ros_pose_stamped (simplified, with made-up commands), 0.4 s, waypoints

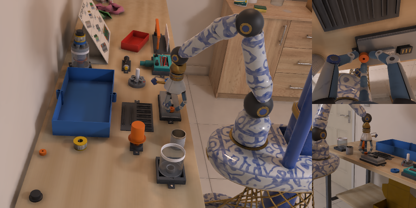R 372 -153 62, 1 0 -100, -64 -77 0, 31, tips 0 -24 146, 20 12 146, -21 11 146. Base. Camera 574 1213 994, -8 -83 -56, -100 3 9
pose: {position: {x: 0.3719, y: -0.1526, z: 0.0622}, orientation: {x: -0.940, y: 0.340, z: -0.004, w: 0.001}}
gripper: {position: 0.0306}
thumb: {thumb_x: 0.0000, thumb_y: -0.0235, thumb_z: 0.1463}
index: {index_x: 0.0197, index_y: 0.0116, index_z: 0.1462}
middle: {middle_x: -0.0206, middle_y: 0.0112, middle_z: 0.1459}
base: {forward: 0.0000, left: 0.0000, turn_left: 0.000}

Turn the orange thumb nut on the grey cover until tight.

pose: {position: {x: 0.3718, y: -0.1527, z: 0.0618}, orientation: {x: -0.990, y: -0.140, z: -0.001, w: -0.002}}
gripper: {position: 0.0310}
thumb: {thumb_x: 0.0000, thumb_y: -0.0238, thumb_z: 0.1462}
index: {index_x: 0.0204, index_y: 0.0118, index_z: 0.1462}
middle: {middle_x: -0.0202, middle_y: 0.0109, middle_z: 0.1460}
base: {forward: 0.0000, left: 0.0001, turn_left: 0.000}
